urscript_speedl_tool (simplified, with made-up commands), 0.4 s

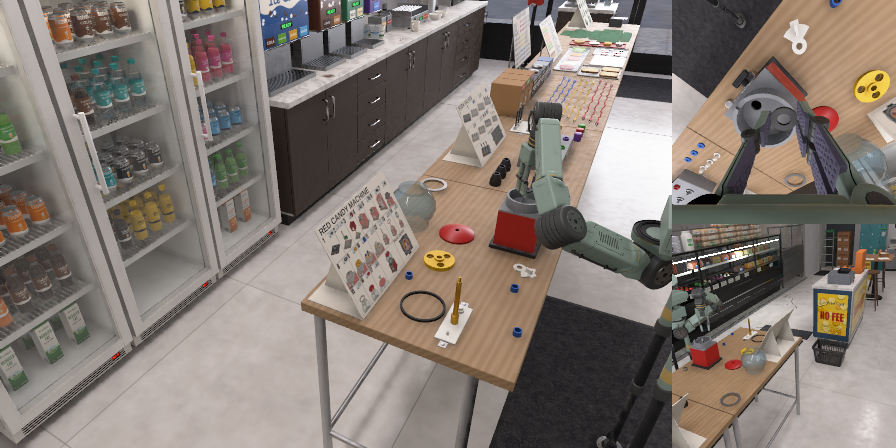R 582 745 1389, -2 100 9, -96 1 -27, 32. Base. Camera 998, -2 53 85, 100 3 0

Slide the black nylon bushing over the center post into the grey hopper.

speedl(in_tool([-0.086, -0.066, 0.066, 0.03, -0.04, 0.56]), a=5)
rq_move(211)
set_base([0.000, 0.000, 0.000])
